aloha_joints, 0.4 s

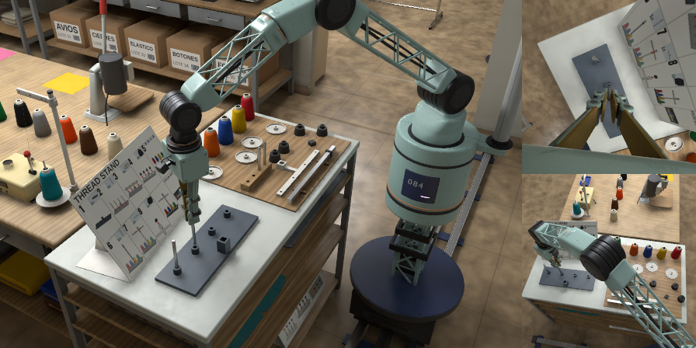R joints 31 50 71 0 59 -3, 842 -495 160, -1 0 -100, -47 -88 0, 8. Torso joints 145. Camera 1784 256 1155, -71 -40 -58, -48 88 0
[0.546, 0.878, 1.239, -0.004, 1.034, -0.051, 0.05, 0.145]

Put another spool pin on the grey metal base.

[0.547, 0.877, 1.244, -0.002, 1.026, -0.053, 0.00, 0.145]
